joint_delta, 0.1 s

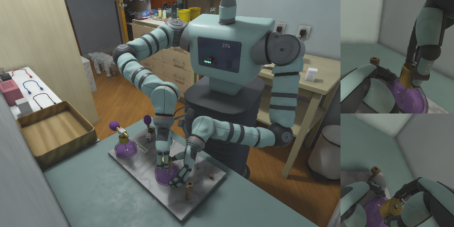R joints 91 28 -80 86 75 -72 82, 553 55 101, -3 -1 -100, 91 41 -3, 24, tips 11 19 104, 18 57 105, 3 54 105. L joints 29 20 -41 106 -2 -81 152, 551 63 48, 65 -54 -53, -64 -77 0, 77, tips 13 12 103, 18 -77 106, 4 -78 106. Torso joints 225. Base. Camera 897 349 591, -65 -51 -57, -59 81 -4

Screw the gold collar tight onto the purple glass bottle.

R537437470464536318825485t504518495i499489497m500493498 L502499499496499502501485t501474504i499520500m501511499 B500500500
